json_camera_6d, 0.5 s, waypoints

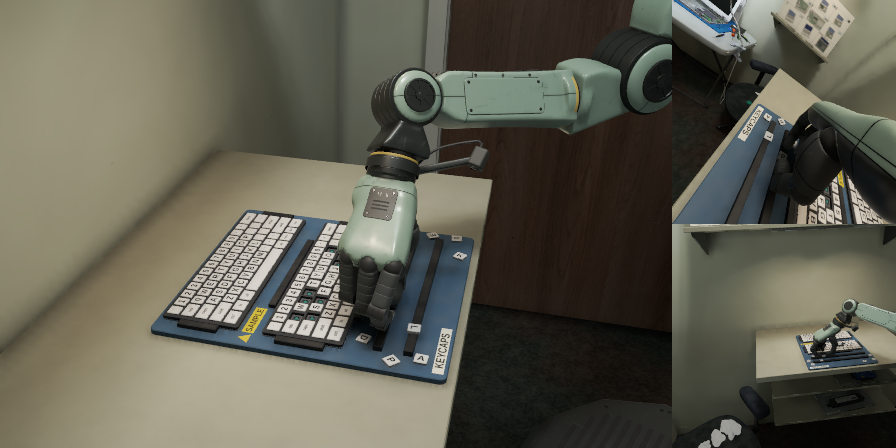R 62 110 888, -1 88 47, -33 44 -83, 10, tips 22 36 129, 24 77 131, 8 53 89, -13 48 80. Base. Camera 537, 0 -88 -47
{"arm": {"position": [0.062, 0.110, 0.888], "rotation": [0.943, 0.163, -0.291, -0.334, 0.443, -0.832], "gripper": 0.010, "thumb": [0.022, 0.036, 0.129], "index": [0.024, 0.077, 0.131], "middle": [0.008, 0.053, 0.089], "ring": [-0.013, 0.048, 0.080]}, "base": [0.000, 0.000, 0.000]}

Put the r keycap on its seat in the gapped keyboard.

{"arm": {"position": [0.062, 0.113, 0.890], "rotation": [0.943, 0.163, -0.291, -0.334, 0.443, -0.832], "gripper": 0.000, "thumb": [0.022, 0.041, 0.129], "index": [0.024, 0.067, 0.131], "middle": [0.008, 0.053, 0.088], "ring": [-0.013, 0.048, 0.079]}, "base": [0.000, 0.000, 0.000]}
